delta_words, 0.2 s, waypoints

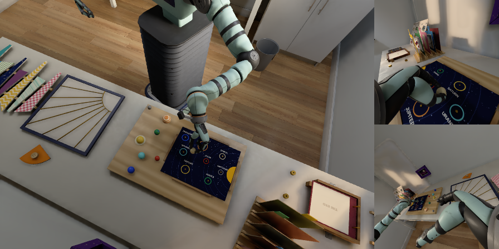R -322 478 742, 93 24 -27, -33 28 -90, 81, tips 13 -10 103, 18 89 104, 3 90 105. L 76 720 237, -38 81 -44, -76 -1 65, 7, tips 13 -26 104, 13 -53 105, 5 -37 54. Base. Camera 807, 6 90 43, 100 -7 0

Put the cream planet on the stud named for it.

R right 0 L right 49 down 2 near 5 ccw 7 tipright 1 close 7t501488496i501511497m500500499 B500500500
